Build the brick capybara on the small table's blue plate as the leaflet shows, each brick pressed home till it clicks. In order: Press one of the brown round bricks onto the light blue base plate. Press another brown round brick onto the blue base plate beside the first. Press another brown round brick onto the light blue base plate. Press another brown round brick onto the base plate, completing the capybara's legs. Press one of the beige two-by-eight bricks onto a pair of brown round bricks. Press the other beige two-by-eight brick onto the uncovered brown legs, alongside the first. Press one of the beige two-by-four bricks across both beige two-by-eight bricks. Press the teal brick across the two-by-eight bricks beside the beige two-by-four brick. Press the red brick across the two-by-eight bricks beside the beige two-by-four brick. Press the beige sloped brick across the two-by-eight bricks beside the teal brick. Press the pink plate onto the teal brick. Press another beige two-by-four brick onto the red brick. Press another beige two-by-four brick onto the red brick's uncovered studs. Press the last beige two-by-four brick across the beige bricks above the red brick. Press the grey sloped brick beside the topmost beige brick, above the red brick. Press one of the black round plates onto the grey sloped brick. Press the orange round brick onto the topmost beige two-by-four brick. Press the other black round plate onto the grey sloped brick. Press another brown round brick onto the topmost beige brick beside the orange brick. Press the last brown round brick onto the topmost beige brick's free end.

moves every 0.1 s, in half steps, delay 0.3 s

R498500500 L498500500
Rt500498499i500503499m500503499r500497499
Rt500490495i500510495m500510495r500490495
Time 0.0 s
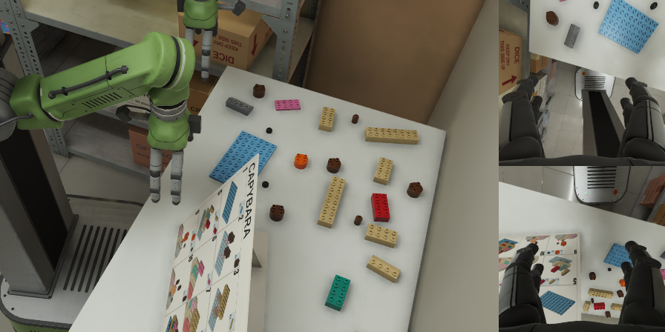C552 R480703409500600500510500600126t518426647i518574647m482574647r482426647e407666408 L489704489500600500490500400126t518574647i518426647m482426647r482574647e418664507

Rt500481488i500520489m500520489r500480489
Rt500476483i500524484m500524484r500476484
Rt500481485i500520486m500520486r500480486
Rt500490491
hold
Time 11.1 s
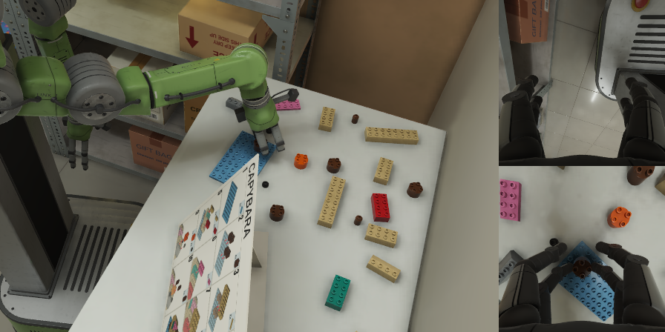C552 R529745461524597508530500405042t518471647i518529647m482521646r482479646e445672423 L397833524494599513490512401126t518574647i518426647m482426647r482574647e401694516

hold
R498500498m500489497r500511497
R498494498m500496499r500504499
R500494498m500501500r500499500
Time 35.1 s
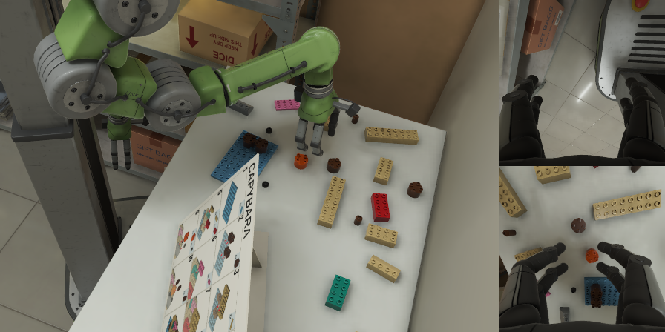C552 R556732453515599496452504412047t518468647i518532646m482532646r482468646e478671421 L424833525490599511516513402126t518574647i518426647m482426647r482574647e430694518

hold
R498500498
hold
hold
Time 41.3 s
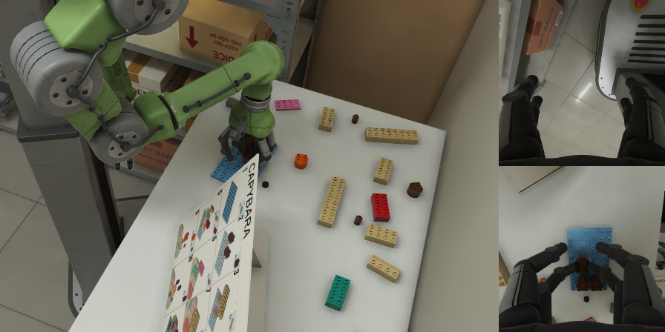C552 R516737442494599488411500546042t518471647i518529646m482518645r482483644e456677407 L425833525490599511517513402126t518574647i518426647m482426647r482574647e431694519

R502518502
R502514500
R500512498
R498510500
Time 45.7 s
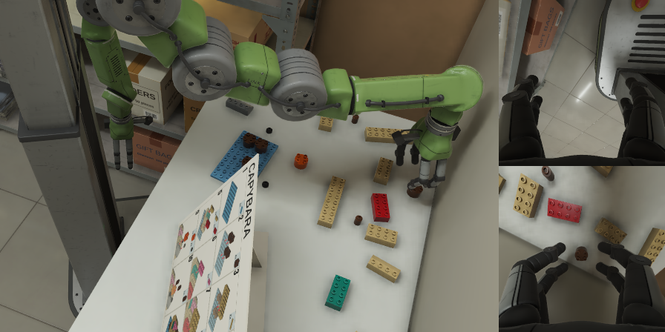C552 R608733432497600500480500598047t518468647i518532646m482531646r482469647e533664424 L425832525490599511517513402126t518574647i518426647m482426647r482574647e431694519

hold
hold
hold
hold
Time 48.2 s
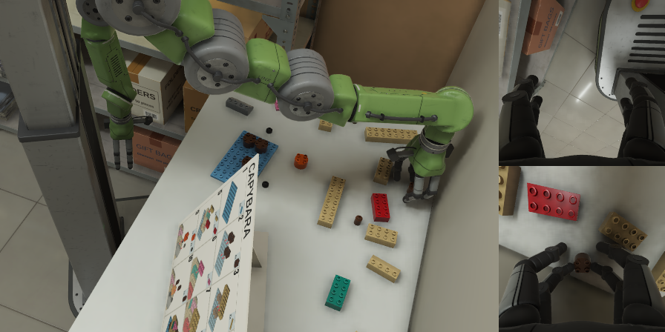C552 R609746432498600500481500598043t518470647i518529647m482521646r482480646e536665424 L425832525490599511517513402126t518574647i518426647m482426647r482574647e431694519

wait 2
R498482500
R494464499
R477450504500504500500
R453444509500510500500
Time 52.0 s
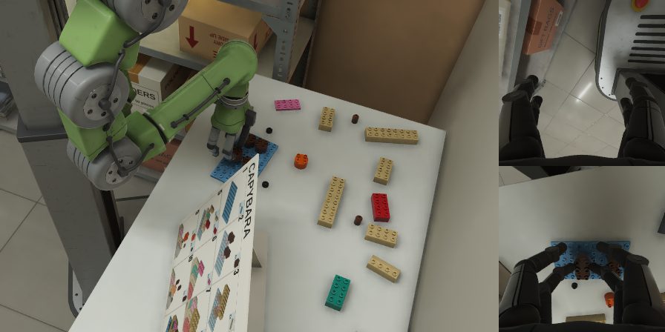C552 R507741452498600500546501589043t518470647i518529647m482520646r482481646e453686399 L425833525490599511517513402126t518574647i518426647m482426647r482574647e432694518

R502508500
R500508500
R500508498
R498510498
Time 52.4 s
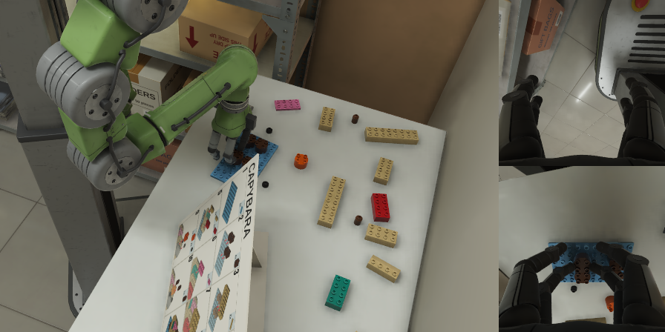C552 R507743452498600500546501589043t518470647i518529647m482520646r482481646e452686399 L425833525490599511517513402126t518574647i518426647m482426647r482574647e432694518

R498512498
hold
R500510498r500512496
hold
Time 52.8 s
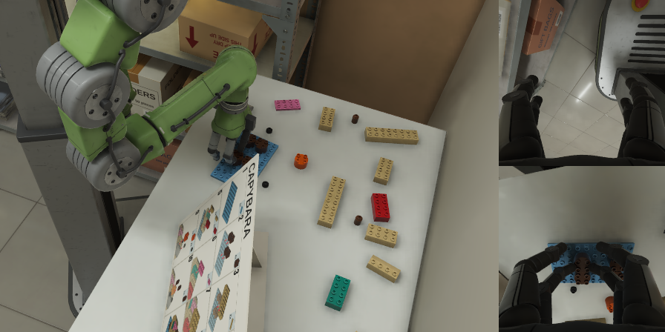C552 R507744452499600500546500589043t518470647i518529647m482518645r482482645e452687399 L425832525490599511517513402126t518574647i518426647m482426647r482574647e432694518

hold
R500502498m500493498r500506498
R500496498m500499500r500501500
Rt500499500i500501500m500501500r500499500
R500496500500500500500t500498500i500502500m500502500r500497501
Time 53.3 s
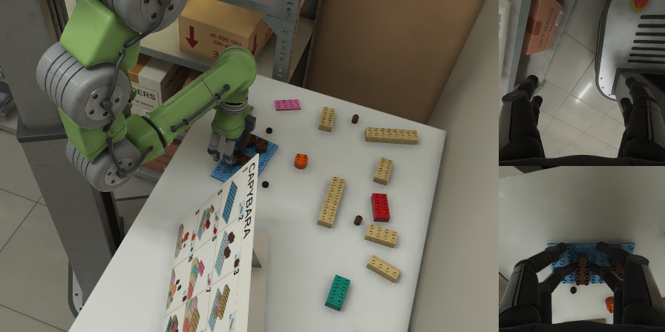C552 R507745452499600500546500589043t518470647i518529647m482518645r482482645e452687399 L425833525490599511517513402126t518574647i518426647m482426647r482574647e432694518

R500496500t500497500i500503500m500503500r500496500
R500494500t500496500i500505500m500509501r500490501
R500486502502502500500t500498500i500502500m500511501r500489501
R500480502502504500500t500501500i500500499r500490501
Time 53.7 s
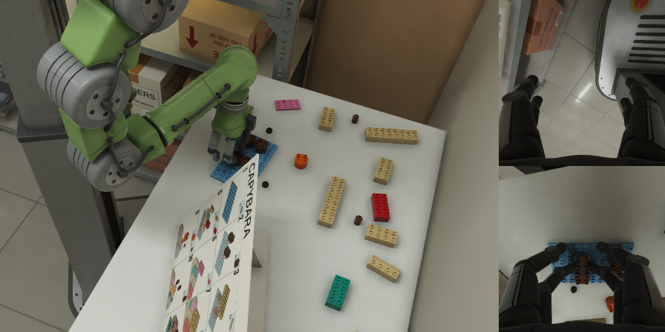C552 R507744452498600500546501589045t518469647i518530647m482519645r482481645e452687399 L425833525490599511517513402126t518574647i518426647m482426647r482574647e432694518

R500486502i500499500
Ri500499500m500503500
R500500500
Rr500499500
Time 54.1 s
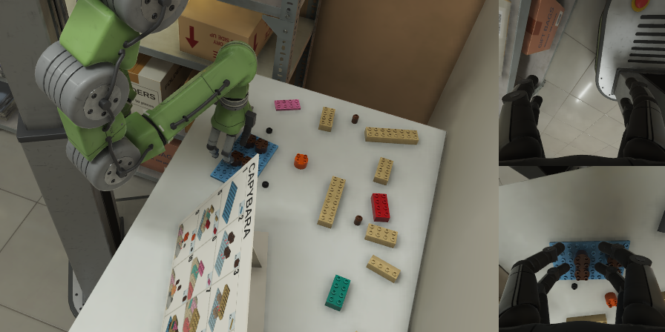C552 R507741452499600501548500588049t518468647i518532646m482529646r482471646e452686399 L425833525490599511517513402126t518574647i518426647m482426647r482574647e432694518

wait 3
R502500498
hold
R502500500
hold
hold
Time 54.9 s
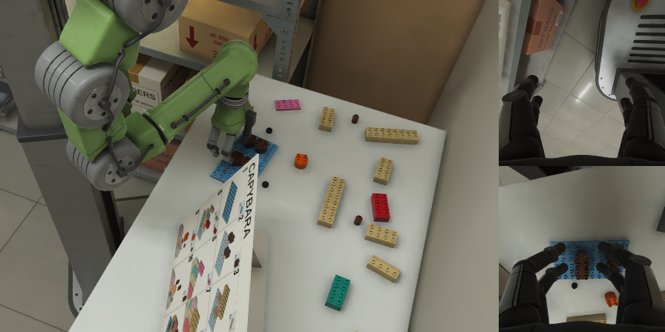C552 R507741452498600501548500588047t518468647i518532647m482531646r482469646e452686399 L425833525490599511517513402126t518574647i518426647m482426647r482574647e432694518

Rm500492502r500508502
Rm500493502r500507502
Rm500493502r500507502
Rm500491501r500509501
Rm500490500r500510500
Rm500489499r500511499
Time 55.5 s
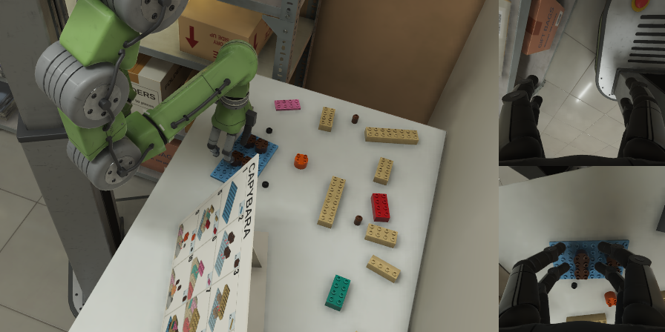C552 R507741452498600501548500588047t518468647i518532647m482527648r482473648e452686399 L425833525490599511517513402126t518574647i518426647m482426647r482574647e432694518

Rm500488498r500512498
Rr500509498
hold
hold
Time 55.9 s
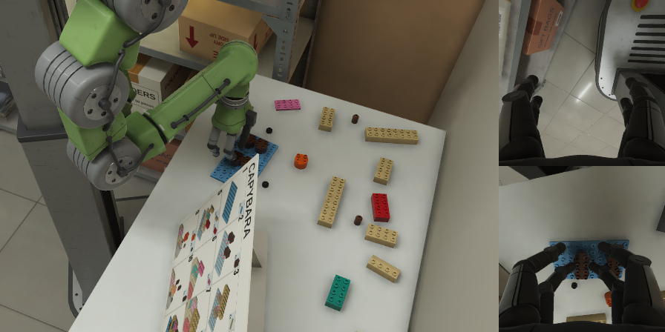C552 R507741452498600501548500588047t518468647i518532647m482517648r482483649e452686399 L425833525490599511517513402126t518574647i518426647m482426647r482574647e432694518

R500508498
R500514498
R498516498
R498514500
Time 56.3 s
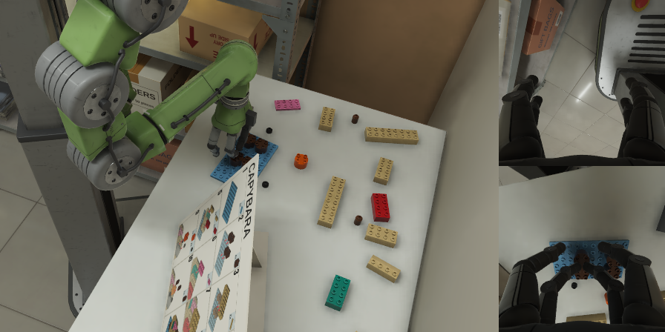C552 R507741452498600501548500588047t518468647i518532647m482509647r482492647e452686399 L425833525490599511517513402126t518574647i518426647m482426647r482574647e432694518

R498520498
R496524496r500498502
Rm500504503
Rm500503503r500496503
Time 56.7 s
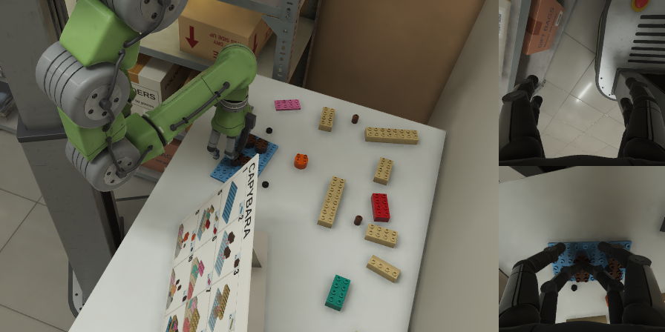C552 R507743452499600501548500588047t518468647i518532647m482507646r482493646e452686399 L425832525490599511517513402126t518574647i518426647m482426647r482574647e432694518

Rm500502503r500495503
Rm500501503r500494504
R497518494m500501502r500495503
R497508494m500500501r500499501
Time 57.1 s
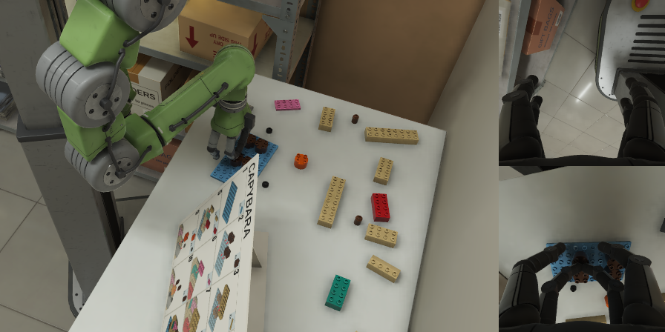C552 R507743453501600501548499588047t518468647i518532647m482506644r482494646e452686399 L425833526490599511517512402126t518574647i518426647m482426647r482574647e432694518

R498494496t500499500i500501500m500501500r500500499
R500476498t500498500i500502500m500502500r500498500
R504460500502498502500t500495500i500505500m500511500r500491500
R516454504500482502500t500497500i500503500m500517501r500485500e510484517
R529454507500464502500t500500499i500501500m500520501r500480500 Le494500501
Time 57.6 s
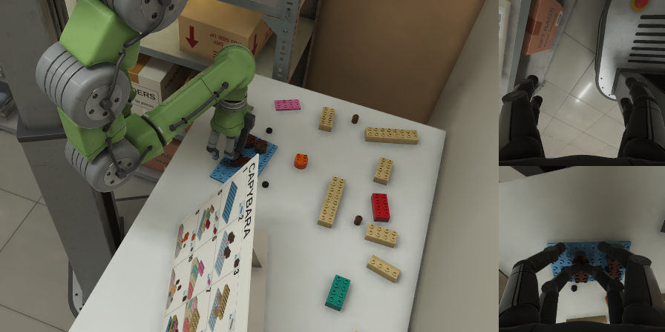C552 R507743452500600501548500588047t518468647i518532647m482506645r482493647e452686399 L425833526490599511517512402126t518574647i518426647m482426647r482574647e432694518

R543466509500452502500t500503500i500498500m500514501
R555480512500444502500t500505500i500496500
R561488513500442502500t500505500i500495500
R561492513500442502500t500503500i500495500m500502500
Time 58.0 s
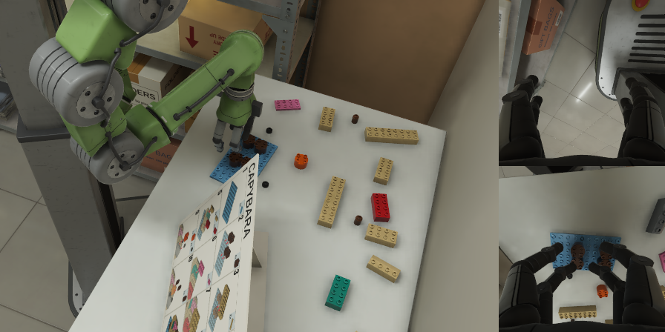C552 R510733453498600501535500594054t518465647i518535647m482521646r482480646e454684403 L425832525490599511517513402126t518574647i518426647m482426647r482574647e432694518

R559496512500442502500i500497500
R561498511500440500500
R561500513500440500500
R559500512500442500500
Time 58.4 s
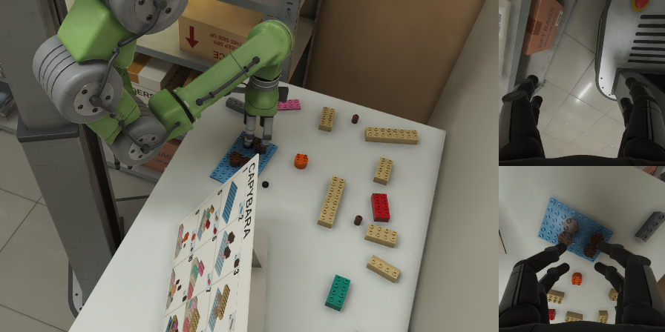C552 R522730455496600500493500600044t518470647i518531647m482528646r482471646e464683412 L425833525490599511517513402126t518574647i518426647m482426647r482574647e431694519

R559498512500442500500
R559500512500442502500
R561500513498442500500
R561498513498442500500
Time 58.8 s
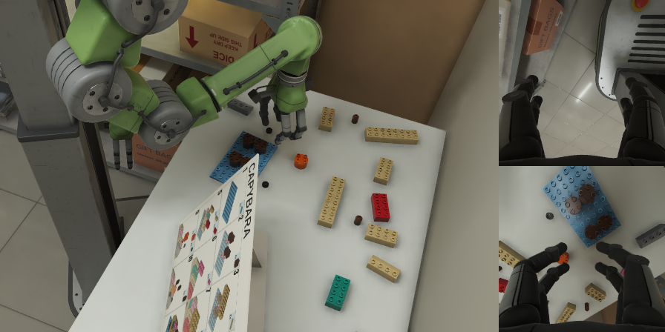C552 R536730458495600497451500587043t518471647i518530647m482529646r482471646e475681419 L425833525490599511517513402126t518574647i518426647m482426647r482574647e431694519

R559498512500442500500
R557500510500442500500
R557500510498442498500
R559498512498442498500
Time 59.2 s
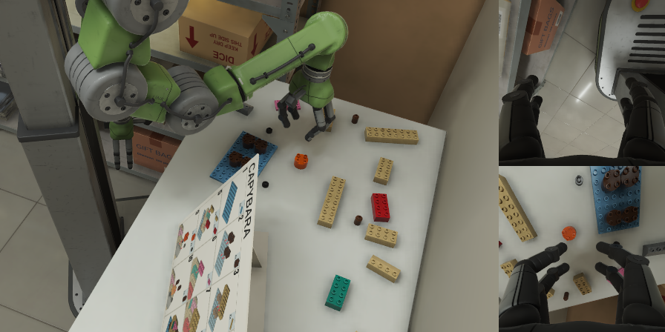C552 R549730461495600494418499557043t518471647i518530647m482529646r482471646e486678426 L425833525490599511517513402126t518574647i518426647m482426647r482574647e431694519

R559498512498442500500e544476521
R557498512500442500500
R557498512500442498500
R557500510498442498500
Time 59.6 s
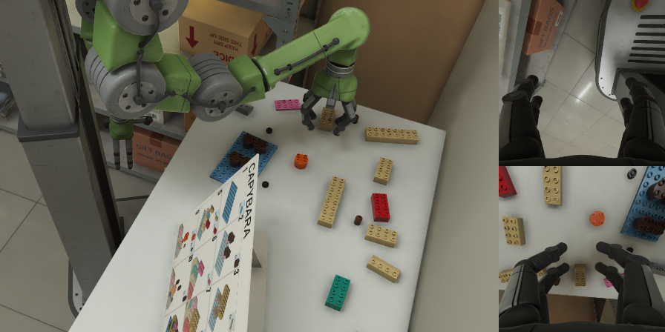C552 R562730464498600492401500516043t518471647i518530647m482529646r482471646e497674431 L425833525490599511517513402126t518574647i518426647m482426647r482574647e431694519

R559498510498442498500
R559498512500442498500
R557498512500442496500
R557498510500442496500
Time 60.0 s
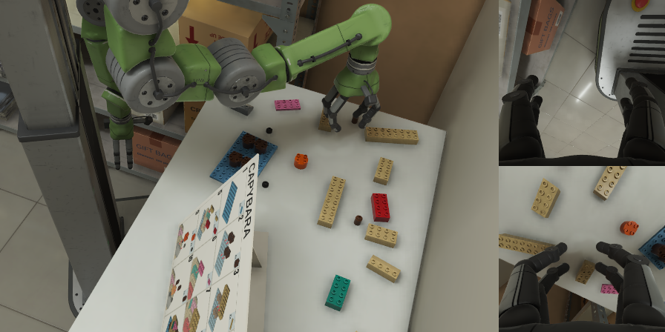C552 R576730466502599490404499472043t518471647i518530647m482529646r482471646e507669436 L425833526490599511517513402126t518574647i518426647m482426647r482574647e431694519

R557500510500442496500
R557500510500442496500
R557502510500442496500
R557504510500442498500
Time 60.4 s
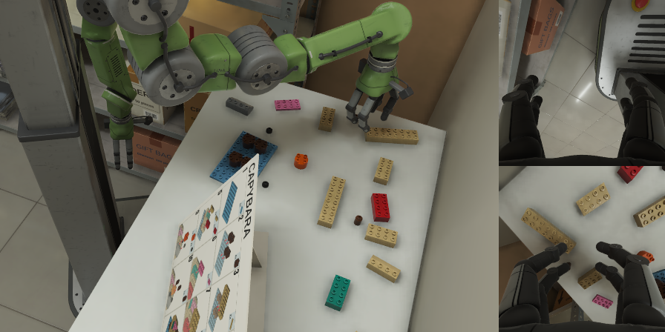C552 R589730469507599491425499433043t518471647i518530647m482529646r482471646e516665440 L425833526490599511517513402126t518574647i518426647m482426647r482574647e431694519

R555508510500442498500
R551510510500446496500
R536516506500456496500
R518518502500468496500
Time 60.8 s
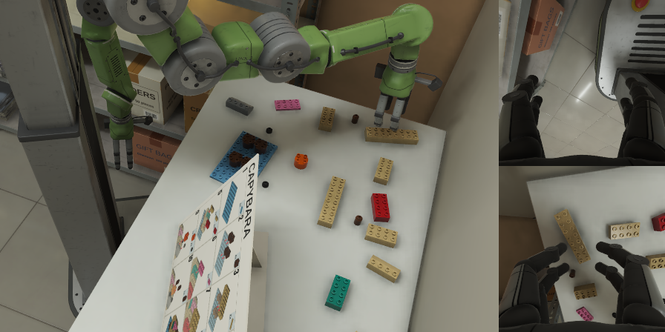C552 R602731472511599495461499408043t518471647i518530647m482529646r482471646e526659443 L425833526490599511517513402126t518574647i518426647m482426647r482574647e431694519

R506512501502484498500
hold
hold
R496500498
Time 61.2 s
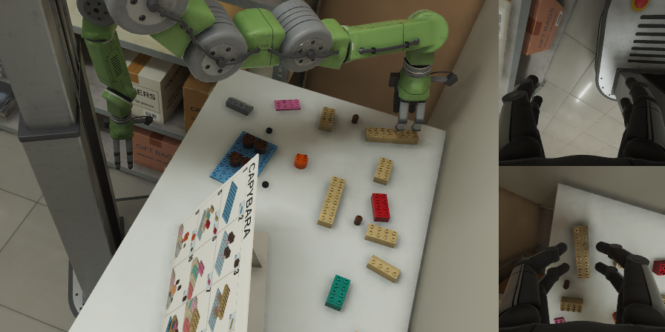C552 R610734474513599498492499400043t518471647i518530647m482529646r482471646e533655444 L425833526490599511517513402126t518574647i518426647m482426647r482574647e431694519

hold
hold
hold
hold
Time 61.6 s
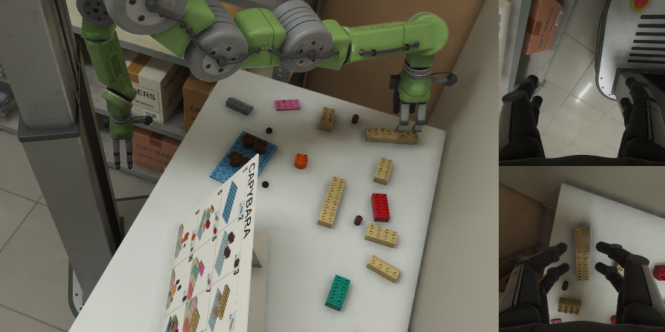C552 R611735474513599500496500400043t518471647i518530647m482529646r482471646e534655444 L425833526490599511517513402126t518574647i518426647m482426647r482574647e431694518

hold
R496496498
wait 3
R498512498
R500526498
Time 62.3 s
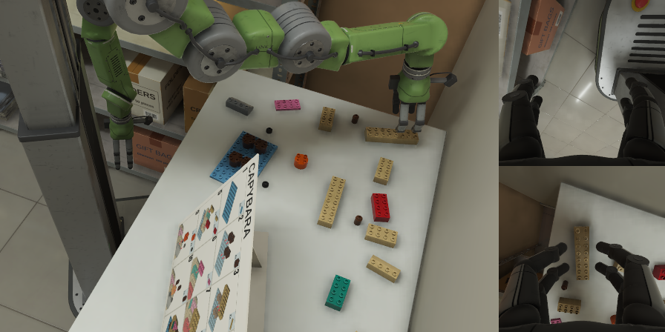C552 R611735474513599500496500400043t518471647i518530647m482529646r482471646e533655444 L425833526490599511517512402126t518574647i518426647m482426647r482574647e431694519

R500536498498500498500
R500538500
R498534500
R498526500
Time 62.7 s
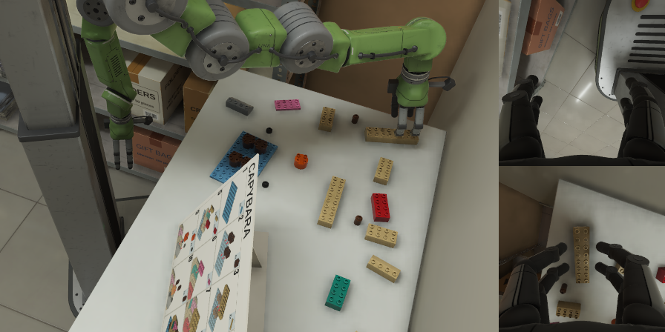C552 R611739474513599500496500400043t518471647i518530647m482529646r482471646e534655444 L425833526490599511517513402126t518574647i518426647m482426647r482574647e431694519

R496514498
hold
hold
Rm500490500r500510500
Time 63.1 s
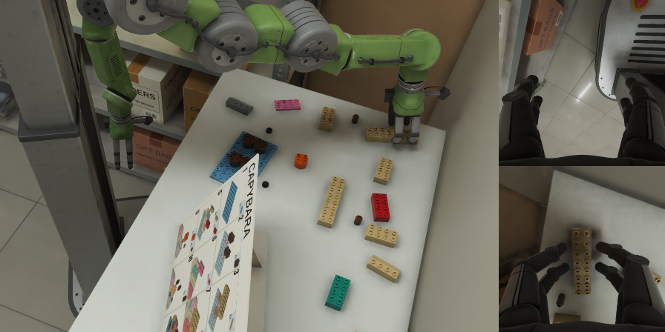C552 R611746474514599499496499400043t518471647i518530647m482529646r482471646e536655445 L425833526490599511517512402126t518574647i518426647m482426647r482574647e431694519

Rm500487498r500513498
Rm500484496r500516496
Rm500485495r500515495
Rm500485494r500515494
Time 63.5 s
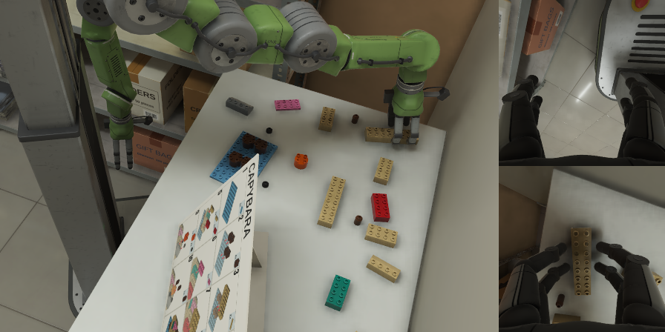C552 R611746474514599499496500400043t518471647i518530647m482525646r482475646e536656445 L425833526490599511517513402126t518574647i518426647m482426647r482574647e431694519

Rm500485494r500515494
Rm500485494r500515494
hold
hold
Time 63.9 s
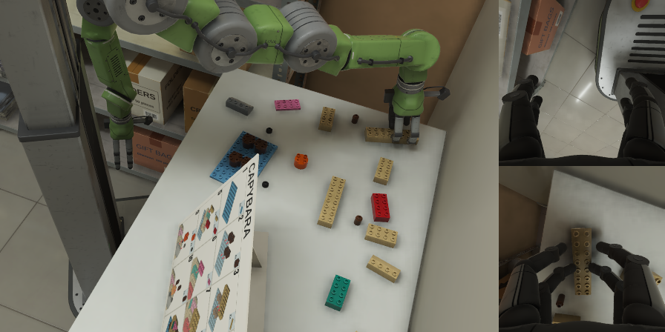C552 R611746474514599499496500400043t518471647i518530647m482518644r482483644e536656445 L425833526490599511517512402126t518574647i518426647m482426647r482574647e431694519

R498482498
R494462497500502500500e481518492
R477446493500518500500e459534486
R449446486500536500500e440540481 Le498500500
R426456480500550500500
R408474476500556500500
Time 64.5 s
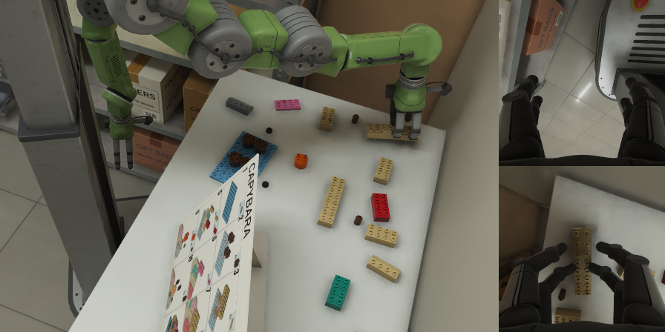C552 R610740473514599499494500400043t518471647i518530647m482518645r482483644e534657444 L425833526490599511517512402126t518574647i518426647m482426647r482574647e431694519

R402486473500560500500
R402494473500562502500
R404496475500560502500
R402496473498560502500
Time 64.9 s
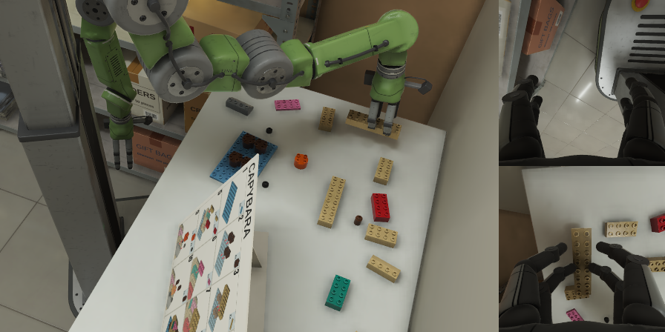C552 R593733469514599494458501409043t518471647i518530647m482518645r482483644e518667439 L425833526490599511517512402126t518574647i518426647m482426647r482574647e431694519

R402496473498562502500
R402496473500562502500
R402496473500560502500e435506469
R402496473500560504500
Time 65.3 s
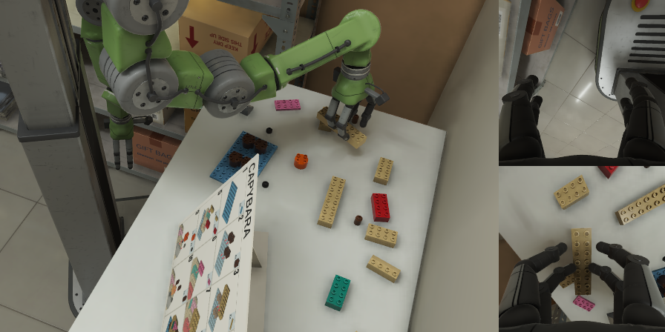C552 R572732463510599489422501437043t518471647i518530647m482518645r482483644e501675433 L425833526490599511517512402126t518574647i518426647m482426647r482574647e431694519

R402496473500560504500
R404498474498560502500
R404500474498562502500
R404502474500560502500
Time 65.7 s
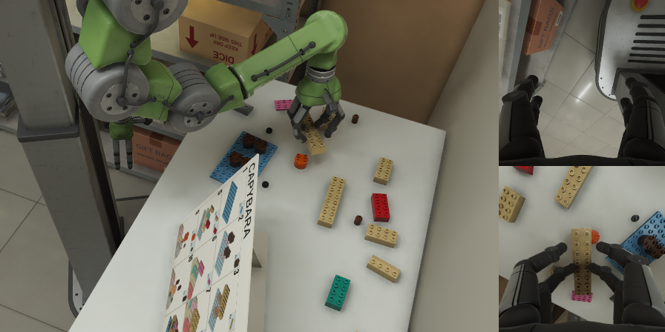C552 R551731457503599487403500478043t518471647i518530647m482518645r482483644e486677426 L425833525490599511517512402126t518574647i518426647m482426647r482574647e432694518

R408508474500558502500
R418518477500552502500
R447524484500540502500
R475526493500526502500
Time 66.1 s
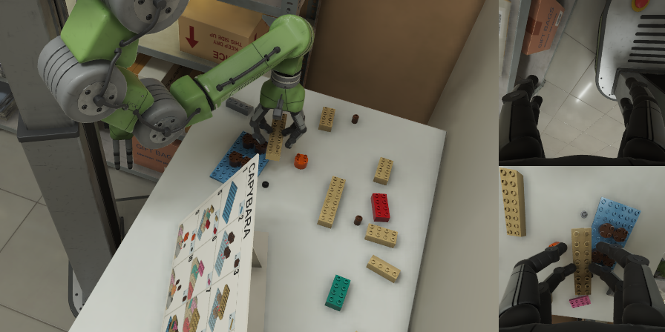C552 R530730452498599487403501522043t518471647i518530647m482518645r482483644e471679417 L425833525490599511517512402126t518574647i518426647m482426647r482574647e432694518

R492518499500514502500
hold
hold
hold
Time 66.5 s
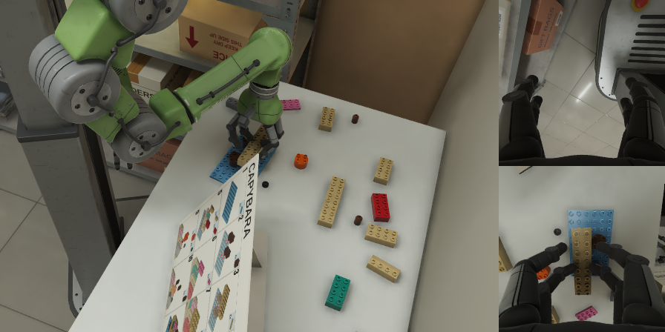C552 R520735449494599488412500547043t518471647i518530647m482518645r482483644e463681411 L425832525490599511517513402126t518574647i518426647m482426647r482574647e432694518

R498500498
hold
R500502498
R498508496
R498512496
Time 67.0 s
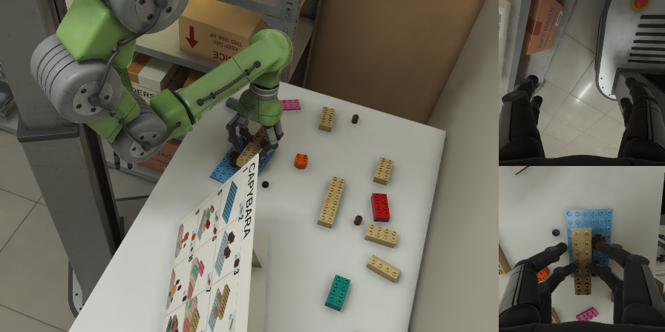C552 R520736449493599488412500548043t518471647i518530647m482518645r482483644e463681411 L425833525490599511517513402126t518574647i518426647m482426647r482574647e432694518

R500510498
R500508500
R498508500
R498510498500500498500
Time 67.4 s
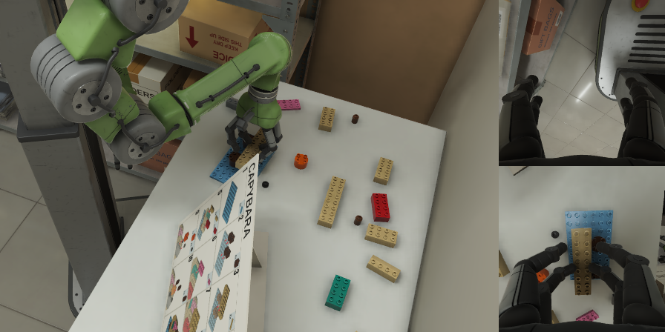C552 R519737448493599488412499548043t518471647i518530647m482518645r482483644e462682411 L425833525490599511517513402126t518574647i518426647m482426647r482574647e432694518

R498518496
R497524494
R495528493
R495530491
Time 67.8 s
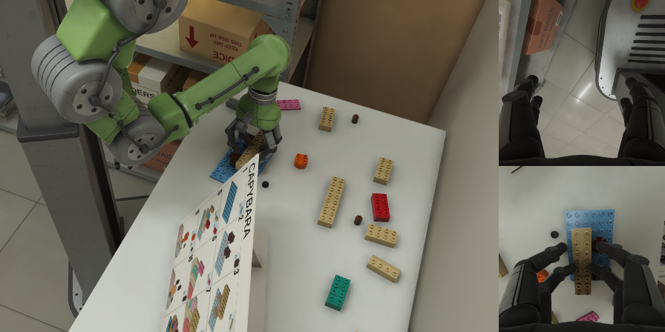C552 R519738449494599488412500548043t518471647i518530647m482518644r482483644e462683410 L425832525490599511517513402126t518574647i518426647m482426647r482574647e432694518

R495530491
hold
R497530492495500506500
hold
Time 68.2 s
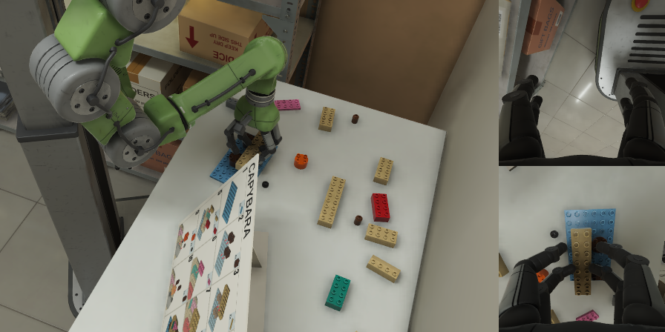C552 R519739449496599490412501548043t518471647i518530647m482518643r482482643e461683409 L425832525491599511517512402126t518574647i518426647m482426647r482574647e432694518

hold
R498512496
R500498500
R502496500
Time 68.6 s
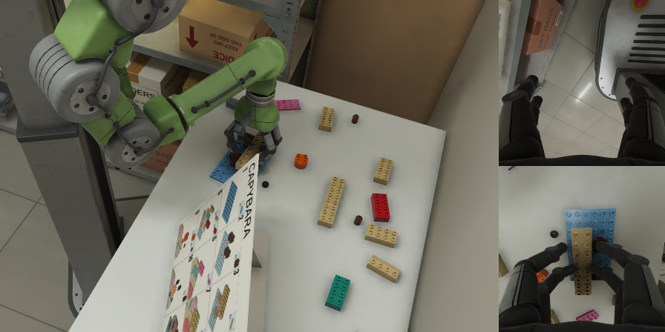C552 R519739448496599491412501548043t518471647i518530647m482519642r482482642e460683409 L425833525491599511517512402126t518574647i518426647m482426647r482574647e432694518

R502496500
R500496500
hold
hold
